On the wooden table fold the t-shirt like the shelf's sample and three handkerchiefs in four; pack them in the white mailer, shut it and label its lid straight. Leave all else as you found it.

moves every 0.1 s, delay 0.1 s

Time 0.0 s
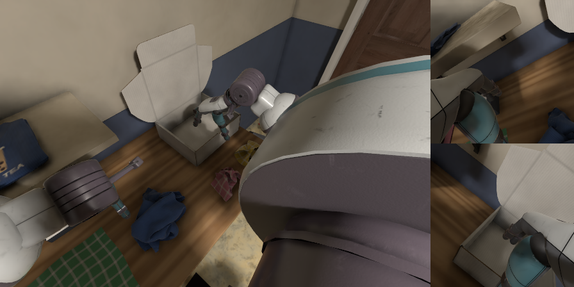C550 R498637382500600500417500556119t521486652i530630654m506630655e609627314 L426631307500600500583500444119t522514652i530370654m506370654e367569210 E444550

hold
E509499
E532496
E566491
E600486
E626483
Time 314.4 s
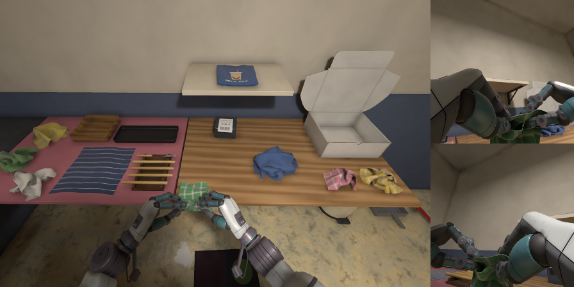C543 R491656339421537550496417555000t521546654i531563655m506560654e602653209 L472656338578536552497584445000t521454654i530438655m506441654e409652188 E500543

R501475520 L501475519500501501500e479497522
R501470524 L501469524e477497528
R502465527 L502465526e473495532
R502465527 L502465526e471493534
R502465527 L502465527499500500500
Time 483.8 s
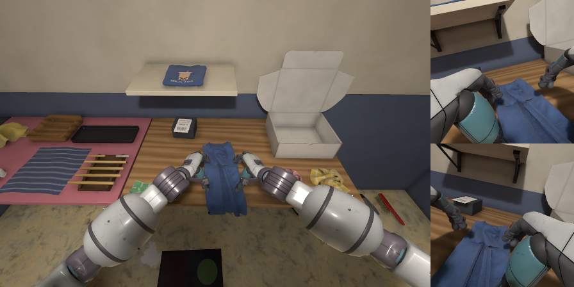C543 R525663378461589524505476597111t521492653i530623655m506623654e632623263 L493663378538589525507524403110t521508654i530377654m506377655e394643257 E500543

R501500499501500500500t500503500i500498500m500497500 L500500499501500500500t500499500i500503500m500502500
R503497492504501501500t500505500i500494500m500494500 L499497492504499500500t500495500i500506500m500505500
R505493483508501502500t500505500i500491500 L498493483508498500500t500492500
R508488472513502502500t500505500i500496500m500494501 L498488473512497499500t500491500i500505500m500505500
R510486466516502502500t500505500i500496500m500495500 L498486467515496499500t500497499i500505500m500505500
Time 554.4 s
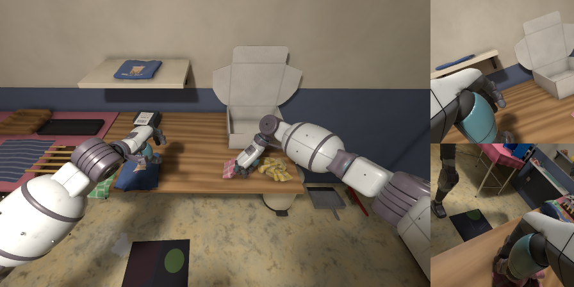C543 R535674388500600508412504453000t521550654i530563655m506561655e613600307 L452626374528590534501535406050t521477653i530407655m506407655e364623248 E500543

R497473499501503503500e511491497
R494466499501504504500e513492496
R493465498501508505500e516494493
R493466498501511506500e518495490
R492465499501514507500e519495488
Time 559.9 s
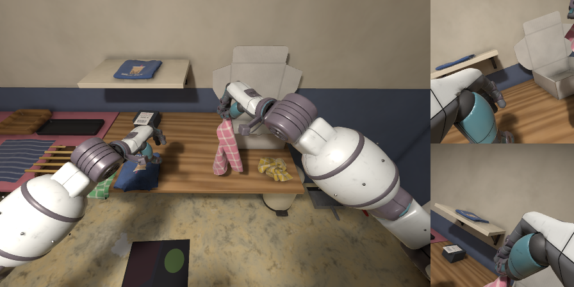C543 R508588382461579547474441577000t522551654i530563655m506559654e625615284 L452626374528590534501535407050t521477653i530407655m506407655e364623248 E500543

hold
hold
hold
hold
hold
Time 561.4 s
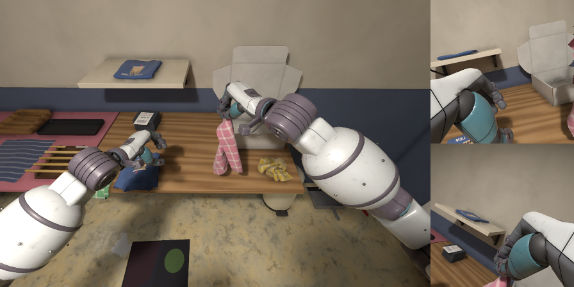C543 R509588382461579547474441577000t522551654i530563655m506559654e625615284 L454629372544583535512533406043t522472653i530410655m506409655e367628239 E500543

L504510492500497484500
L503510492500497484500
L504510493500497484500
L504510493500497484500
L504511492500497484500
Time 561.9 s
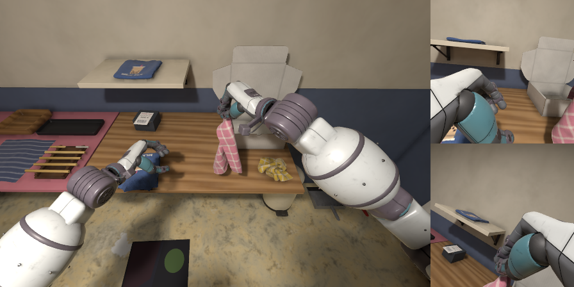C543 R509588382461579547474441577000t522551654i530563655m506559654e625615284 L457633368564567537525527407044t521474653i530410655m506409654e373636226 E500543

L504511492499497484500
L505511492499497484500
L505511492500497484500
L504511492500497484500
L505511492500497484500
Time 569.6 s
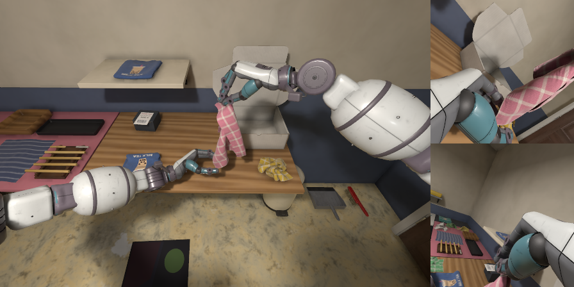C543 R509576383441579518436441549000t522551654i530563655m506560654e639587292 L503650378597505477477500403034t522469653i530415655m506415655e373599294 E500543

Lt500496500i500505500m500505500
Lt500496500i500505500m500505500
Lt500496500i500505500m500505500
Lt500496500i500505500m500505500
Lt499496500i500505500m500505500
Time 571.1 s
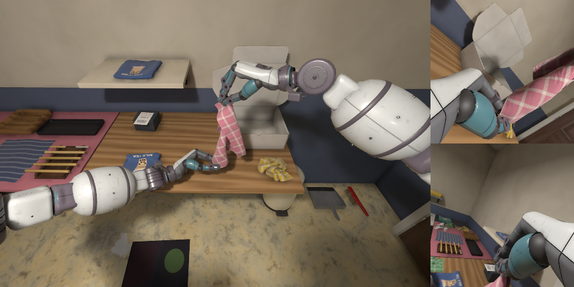C543 R509576383441579518436441549000t522551654i530563655m506560654e639587292 L503650378597505477477500403000t521452654i530434656m506437655e373599294 E500543

Lt500494498i499506498m500501499
Lt501488496i499510496m500503498
Lt502482494i499513495m500505497
Lt502480494i499514495m501506498
Lm501505498
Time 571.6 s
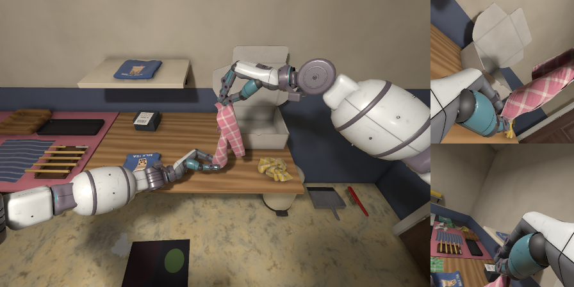C543 R509576383441579518436441549000t522551654i530563655m506560654e639587292 L503650379597505477477500403000t521451654i530435656m505439654e373599294 E500543

hold
Lt502480493
hold
hold
hold
hold
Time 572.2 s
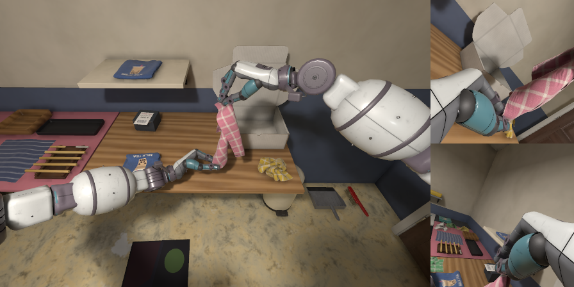C543 R509576383441579518436441549000t522551654i530563655m506560654e639587292 L503650378597505477477500403000t521452655i530436655m506440654e373599294 E500543

hold
hold
hold
hold
hold
hold
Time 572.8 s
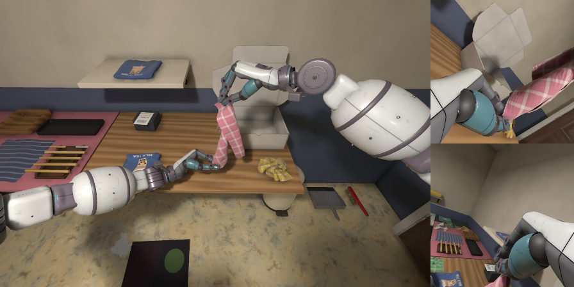C543 R509576383441579518436441549000t522551654i530563655m506560654e639587292 L503650378597505477477500403000t521452655i530436655m506440654e373599294 E500543

hold
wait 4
R503502500501501501500 L496497500502498502500
R507505499502502501500 L491494501505496506500
R511509498503503502500 L486490501507495510500
R513510497504505503500 L483487501509494512500
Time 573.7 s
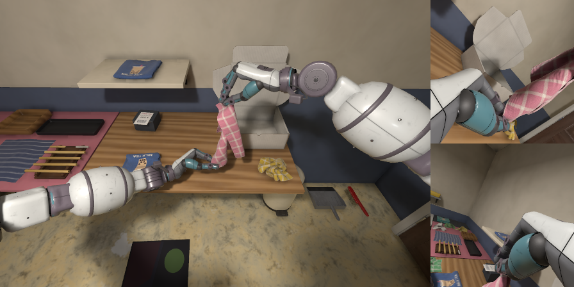C543 R511578383441578520437440549000t522551654i530563655m506560654e641588288 L500649379598512481481503402000t521452655i530436655m506440654e369597290 E500543

R515512497505506504500 L481487501510493513500
R515513497505505503500 L482488501511492513500
R515513497505505503500 L483487501511492513500
R514512498505505503500 L483486501510493513500
R514513498505506504500 L484485501510493513500
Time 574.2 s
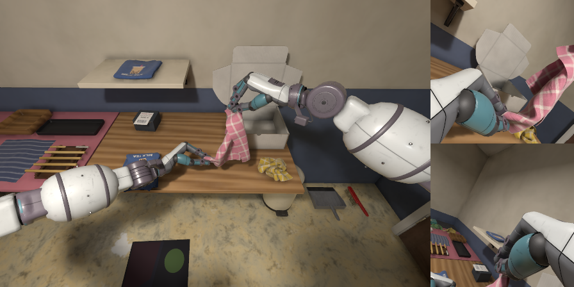C543 R518584382439572533446432549000t522550654i530563655m506560654e647592277 L491644380593536498491518402000t520452655i530436655m506440654e360597279 E500543

R513514497504505504500 L485485501511493513500
R513516497503505504500 L487486501511494513500
R512515497501506504500 L488483502511495513500
R510516497498506505500 L490482503510498514500
R509517497495506506500 L492481503510501514500
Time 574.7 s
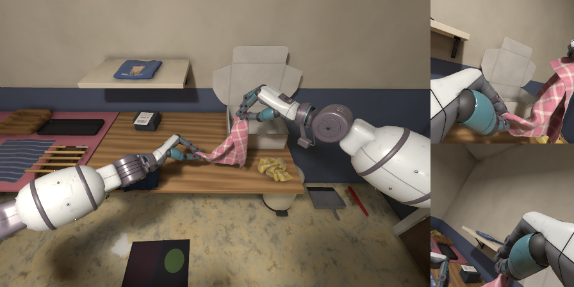C543 R525591381437566542456426551000t522550654i530563655m506560654e650597267 L483636382581556517495535406000t520451655i530436655m506440654e355598271 E500543

R509517498494506507500 L493479503510502515500
R508519497494506507500 L494480502510502515500
R507519496494507507500 L496478502510503515500
R507519495494507507500 L496479502510503515500
R507519496494506507500 L497478503510503515500
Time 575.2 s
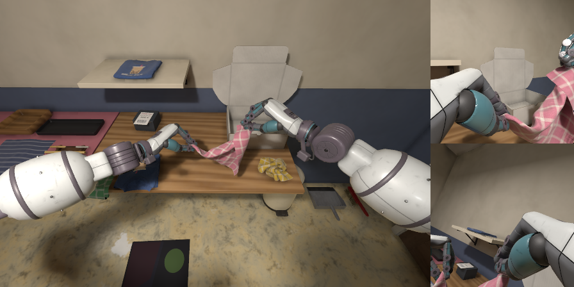C543 R529600379434562542472427563000t522551654i530563655m506560654e646611256 L479626384564572526480548415000t520451654i530436655m506439655e351585275 E500543

R506518496494506507500 L497479503510502516500
R505519496494506507500 L497478503510502516500
R505520495494507507500 L498479502510502515500
R505518495494507506500 L499479502510502515500e498475509
R504517495494506506500 L500482501509502514500e499477510
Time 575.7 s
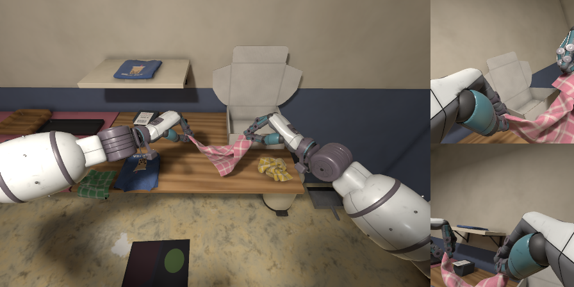C543 R532610377431558543489432573000t522551654i530563655m506560654e637626244 L477616386544581539463556426000t520451654i530436655m506439655e349573279 E500543

R502510497 L500487501505502509500e500485506
L500498500501501504500e500495502
R500499501500501500500
hold
hold
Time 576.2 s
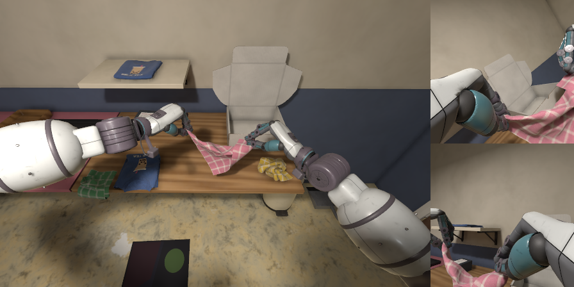C543 R533614376430557544495435576000t522551654i530563655m506560654e633631241 L476612386535583543455556430000t520451654i530436655m506439655e349569281 E500543

L500499500
hold
hold
hold
R500501500499500501500 L500499500
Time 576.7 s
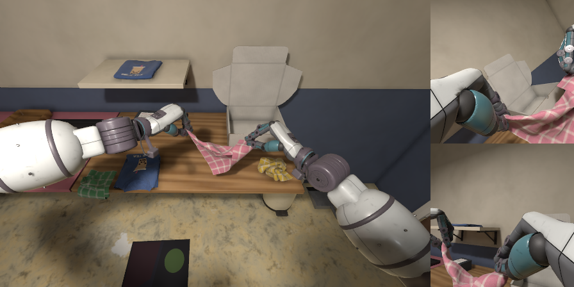C543 R533613376430557544495435576000t522551654i530563655m506560654e633631241 L476612386535583543455556430000t520451654i530436655m506439655e349569281 E500543

R500507498496502506500t501511496i499494498m500500499 L501492501502500502500
R501514495493504511500t500496499i500509501m499513501 L502485502505501505500
R501518494491505514500t499478500i501520501m500521501 L503481502506502506500
R501518494491506515500t500477500i501526499m500524500 L502481502506502506500
R500518494491506515500t500479500i500521498 L502482503505501506500
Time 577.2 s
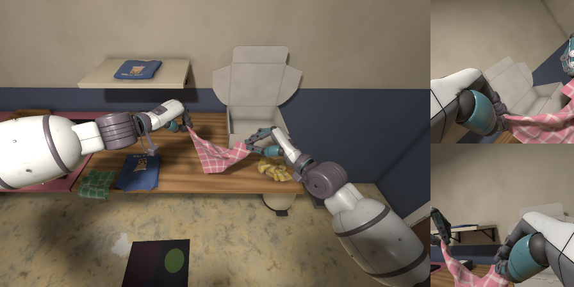C543 R533619374424549542509444582013t521541653i530573657m506574655e624640233 L477606387531582548450557435000t520451654i530436655m506439655e349566283 E500543

R499519494491505515500i499513498m500512499 L503483503505501506500
R499517494491505515500t500496500m500507500 L504482503505502506500e501485507
R498518494490505515500 L504482502505502506500
R498517494491506515500 L504482502505502506500
R498517494491506515500 L504482502505502506500
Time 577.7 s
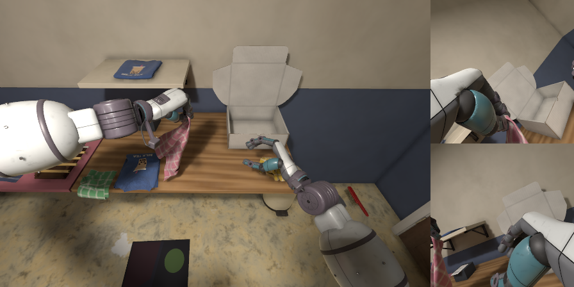C543 R532627371416534542530464588045t521525653i530590654m506590654e607651220 L478596389524580555442557442000t520451654i530436655m506439655e350559286 E500543

R497519493491505515500 L504483503505501506500
R497518494491505514500 L504483503505501505500
R497518494490505514500 L504483503505502505500
R498517494491505514500 L503483502505502506500
R498514494493504512500 L503486501504501505500
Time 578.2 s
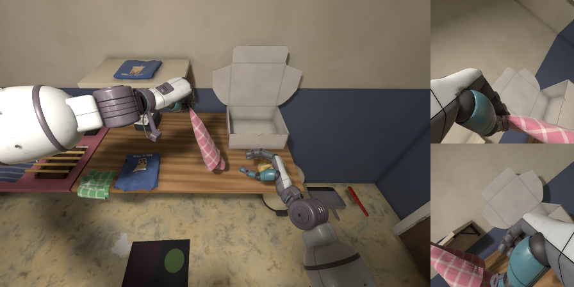C543 R531636368413518546545489589045t521525653i530591654m506590654e588658210 L480587391517577562435556449000t520451654i530436655m506439655e352554289 E500543

R498511496494503509500 L503490501503501503500
R499505498 L502495501
R500502500499501501500 L500498501501500501500
R500500500
hold
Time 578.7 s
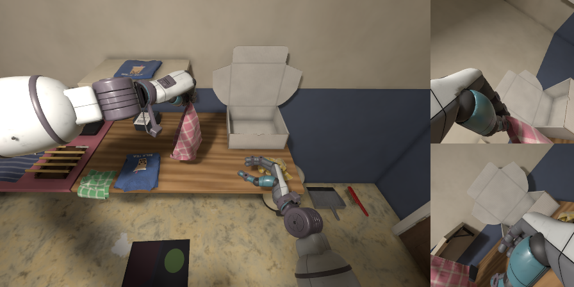C543 R531639367413512548549500587045t521525653i530591654m506590654e581659207 L481583391514575565432555452000t520451654i530436655m506439655e352553290 E500543

hold
hold
hold
hold
hold
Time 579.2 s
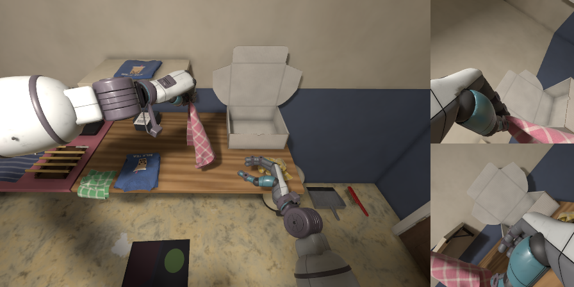C543 R531639367413512548549500587045t521525653i530591654m506590654e581659207 L481583391514575565432555452000t520451654i530436655m506439655e352553290 E500543

hold
hold
hold
hold
hold
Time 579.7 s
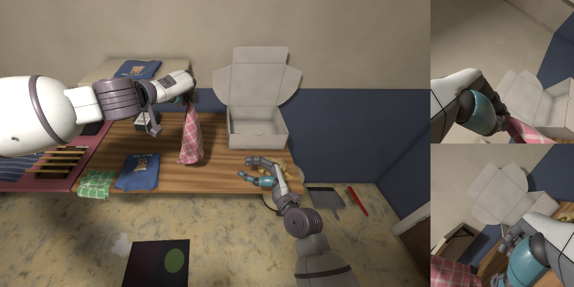C543 R531639367413512548549500587045t521525653i530591654m506590654e581659207 L481583391514575565432555452000t520451654i530436655m506439655e352553290 E500543

hold
hold
hold
hold
hold
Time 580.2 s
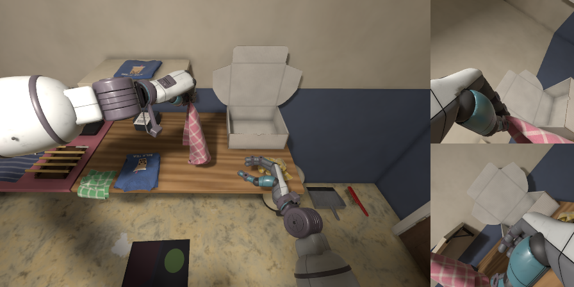C543 R531639367413512548549500587045t521525653i530591654m506590654e581659207 L480583391514575565432555452000t520451654i530436655m506439655e352553290 E500543

hold
hold
hold
hold
hold
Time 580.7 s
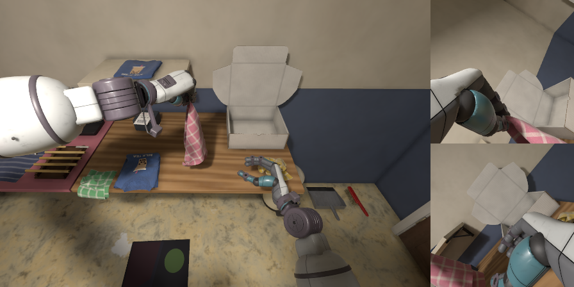C543 R531639367413512548549500587045t521525653i530591654m506590654e581659207 L480583391514575565432555452000t520451654i530436655m506439655e352553290 E500543

hold
hold
hold
hold
hold
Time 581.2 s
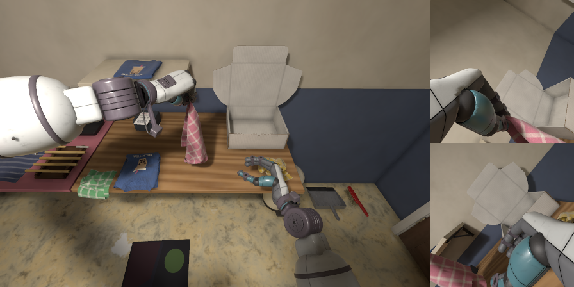C543 R531639367413512548549500587045t521525653i530591654m506590654e581659207 L481583391514575565432555452000t520451654i530436655m506439655e352553290 E500543

hold
hold
hold
hold
hold
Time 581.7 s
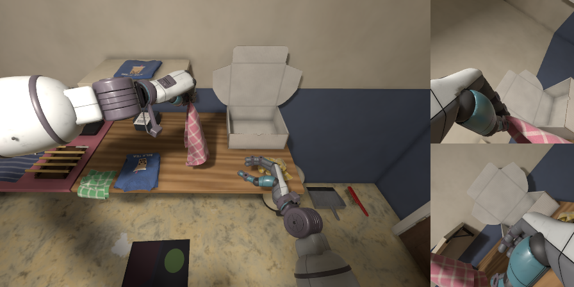C543 R531639367413512548549500587045t521525653i530591654m506590654e581659207 L481583391514575565432555452000t520451654i530436655m506439655e352553290 E500543

hold
hold
hold
hold
hold
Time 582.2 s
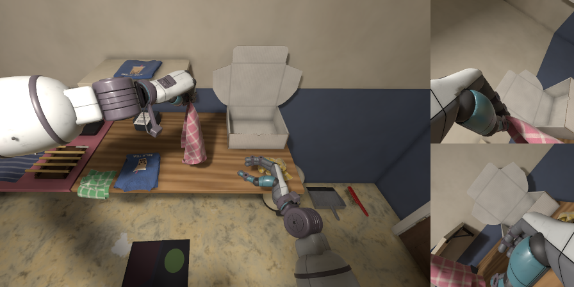C543 R531639367413512548549500587045t521525653i530591654m506590654e581659207 L481583391514575565432555452000t520451654i530436655m506439655e352553290 E500543

hold
hold
hold
hold
hold
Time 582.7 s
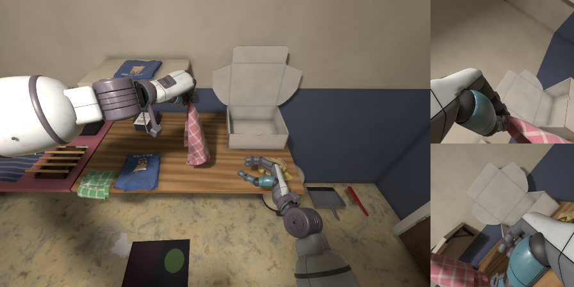C543 R531639367413512548549500587045t521525653i530591654m506590654e581659207 L481583391514575565432555452000t520451654i530436655m506439655e352553290 E500543

hold
hold
hold
hold
hold
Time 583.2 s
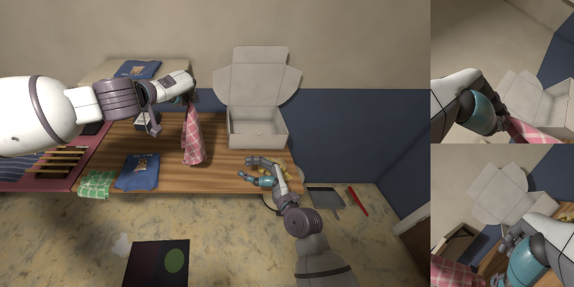C543 R531639367413512548549500587045t521525653i530591654m506590654e581659207 L481583391514575565432555452000t520451654i530436655m506439655e352553290 E500543

hold
hold
hold
hold
hold
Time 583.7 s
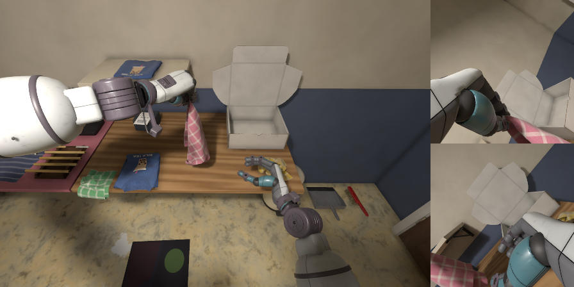C543 R531639367413512548549500587045t521525653i530591654m506590654e581659207 L481583391514575565432555452000t520451654i530436655m506439655e352553290 E500543

hold
hold
hold
hold
hold
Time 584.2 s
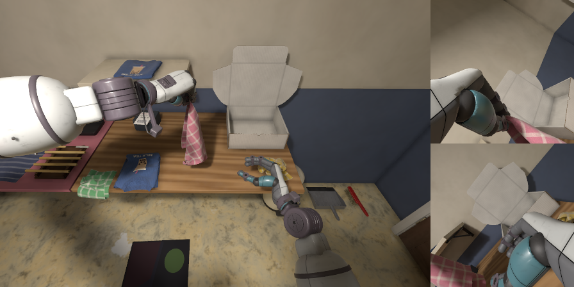C543 R531639367413512548549500587045t521525653i530591654m506590654e581659207 L481583391514575565432555452000t520451654i530436655m506439655e352553290 E500543

hold
hold
hold
hold
hold
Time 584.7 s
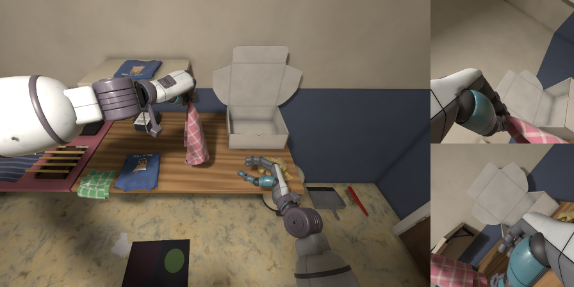C543 R531639367413512548549500587045t521525653i530591654m506590654e581659207 L481583391514575565432555452000t520451654i530436655m506439655e352553290 E500543

hold
hold
hold
hold
hold
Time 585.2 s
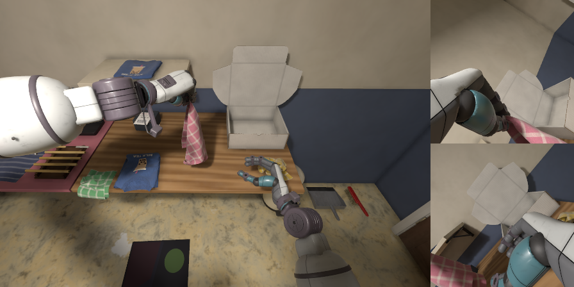C543 R531639367413512548549500587045t521525653i530591654m506590654e581659207 L481583391514575565432555452000t520451654i530436655m506439655e352553290 E500543

hold
hold
hold
hold
hold
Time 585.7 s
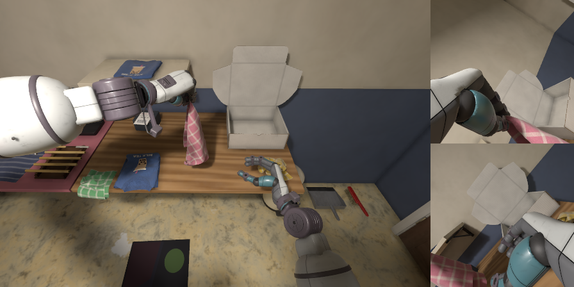C543 R531639367413512548549500587045t521525653i530591654m506590654e581659207 L481583391514575565432555452000t520451654i530436655m506439655e352553290 E500543

hold
hold
hold
hold
hold
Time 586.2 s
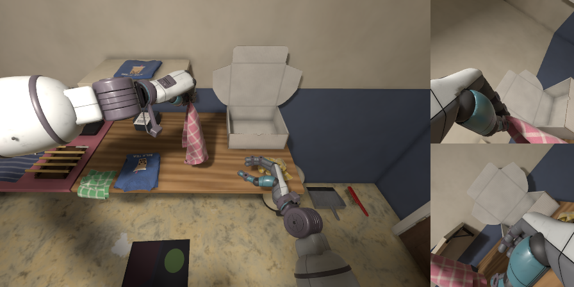C543 R531639367413512548549500587045t521525653i530591654m506590654e581659207 L481583391514575565432555452000t520451654i530436655m506439655e352553290 E500543

hold
hold
hold
hold
hold
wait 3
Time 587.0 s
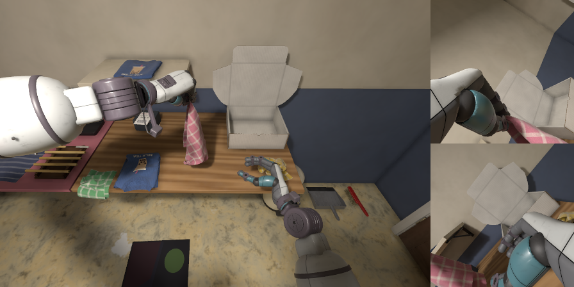C543 R531639367413512548549500587045t521525653i530591654m506590654e581659207 L481583391514575565432555452000t520451654i530436655m506439655e352553290 E500543

hold
R500500502500499500500 L499500499500502500500
R499500504500498500500 L498501499500505500500e495491495
R498499507500496500500 L496500499500509500500
R497499508500494500500 L495500499500511500500
R498500509500494500500 L494500499500512500500
R498501509500494500500 L495501499499512500500
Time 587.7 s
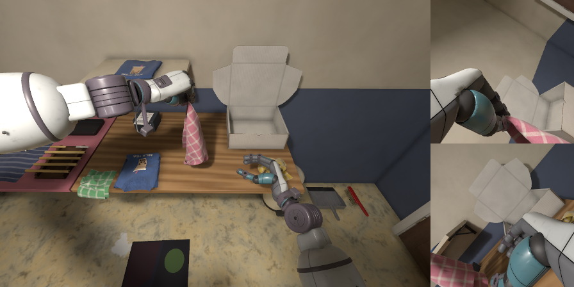C543 R530639369410512543543500590045t521525653i530591654m506590654e591657213 L479583391523575563426555461000t519451654i530436655m506439655e349547286 E500543

R498499509500494500500 L495501499499512500500
R498499509500494500500 L495500499499512500500
R497500509500494501500 L495500499500512499500
R498500509500494500500 L495500499500512499500
R498500508500494500500 L496501499499511500500
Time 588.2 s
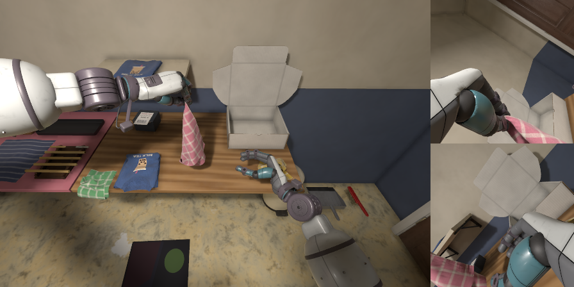C543 R528639374406511533533500594045t521525653i530591654m506590654e606652224 L477584390536574557420556478000t519451654i530436655m506439655e350528286 E500543

R498499509500495500500e524486521 L495499499499511501500
R497500509500495500500e521486521 L496501499499512501500
R498500509500494500500e518488521 L495501499500512501500e515471508
R497500509500494500500e513490520 L495501500499512501500e511484508
R497501509499494500500 L494501500499512500500e508493507
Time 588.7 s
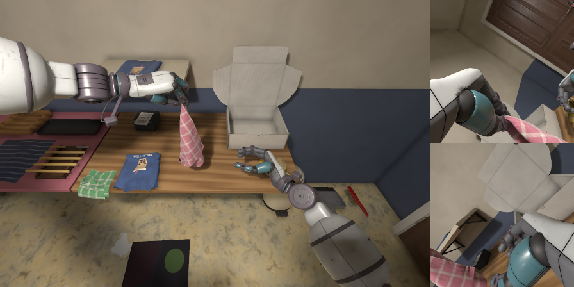C543 R526639378403511523523500597045t521525653i530591654m506590654e615645235 L474583389547574548417555495000t519451654i530437655m506439655e357511289 E500543

R497499509500494500500 L494499499499512500500e507497507
R497500509500494500500e498498516 L495501498500512500500e505502508
R497500509500494500500e497499516 L496502499500512501500e504506508
R498499509500494500500e496499516 L495501500500512501500e504509508
R497500509500494500500 L495499500500512500500e504510509
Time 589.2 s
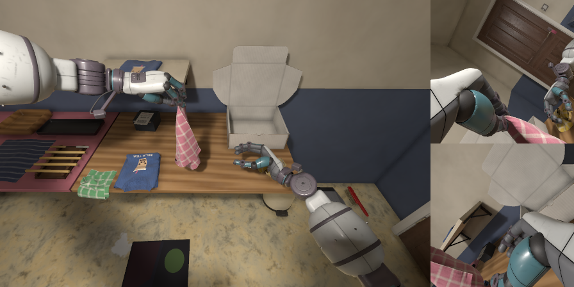C543 R525639382401511513513500599045t521525653i530591654m506590654e615644242 L472584388555575538417555511000t519451654i530437655m506439655e359512292 E500543

R497500509500494500500 L495501500499512500500e503514509
R496500509500494500500 L495500500499512500500e504515510
R497498510500495500500 L495499500500512500500e505513510
R497499509500495500500 L495500500500512500500e506514511
R497500509500494500500 L496502500500512500500
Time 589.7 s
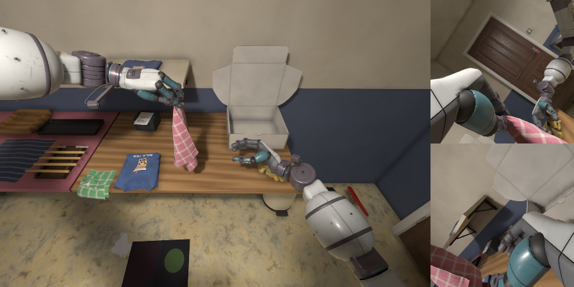C543 R523638386401510503503500600045t521525653i530591654m506590654e611644250 L470583387562575525422555529000t519451654i530437655m506439655e361518297 E500543

R497500509500494500500 L496501500500512500500
R497499510500494500500 L496500500500512500500
R497500509500494500500 L496500499500512500500
R497499509500494500500 L496500499500511500500
R498500507500495500500 L496501500499510500500
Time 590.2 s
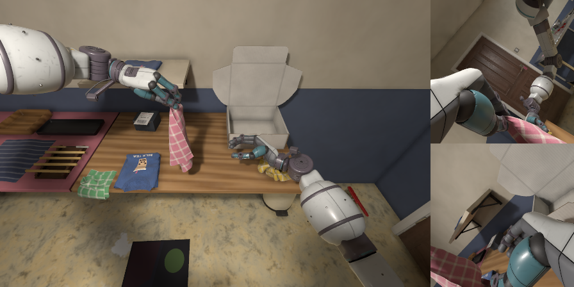C543 R521638390401510492492500600045t521525653i530591654m506590654e607643259 L468584386566574511430555545000t519451654i530437655m506439655e366522303 E500543

R498500506500497500500 L498500500499508500500
R498500503500498500500 L499501500
hold
hold
hold
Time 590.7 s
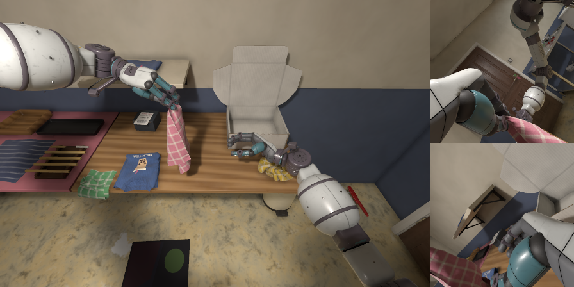C543 R520638393401510486486500599045t521525653i530591654m506590654e605642264 L466584386567574503435556552000t519451654i530437655m506439655e370523307 E500543

hold
hold
hold
hold
hold
